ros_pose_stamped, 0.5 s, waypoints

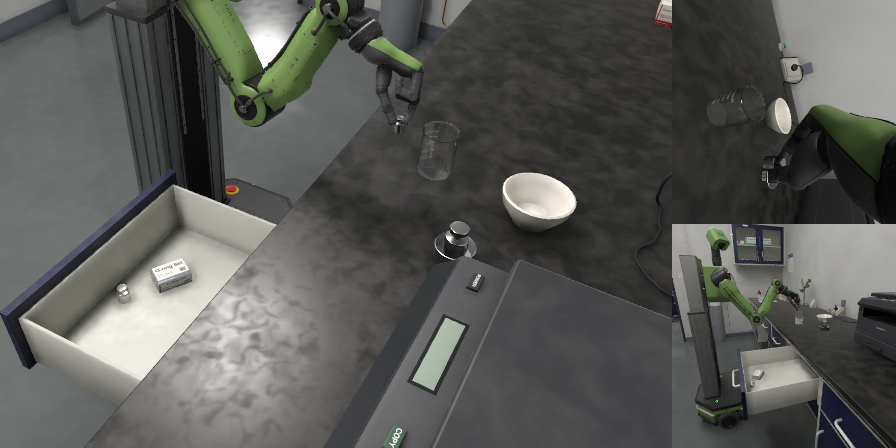R 579 -224 368, 31 -48 -82, 88 47 6, 2, tips 16 35 124, 16 59 126, 7 45 63, -10 43 57. Camera 867 -1163 981, -29 69 -67, 90 44 7
pose: {position: {x: 0.5787, y: -0.2243, z: 0.3683}, orientation: {x: 0.496, y: 0.815, z: -0.128, w: 0.270}}
gripper: {position: 0.0023}
thumb: {thumb_x: 0.0157, thumb_y: 0.0346, thumb_z: 0.1243}
index: {index_x: 0.0157, index_y: 0.0587, index_z: 0.1257}
middle: {middle_x: 0.0066, middle_y: 0.0450, middle_z: 0.0633}
ring: {ring_x: -0.0101, ring_y: 0.0433, ring_z: 0.0567}

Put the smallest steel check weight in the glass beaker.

pose: {position: {x: 0.6362, y: -0.1451, z: 0.3710}, orientation: {x: 0.381, y: 0.875, z: -0.114, w: 0.276}}
gripper: {position: 0.0000}
thumb: {thumb_x: 0.0160, thumb_y: 0.0485, thumb_z: 0.1198}
index: {index_x: 0.0177, index_y: 0.0443, index_z: 0.1204}
middle: {middle_x: 0.0066, middle_y: 0.0450, middle_z: 0.0635}
ring: {ring_x: -0.0101, ring_y: 0.0433, ring_z: 0.0557}
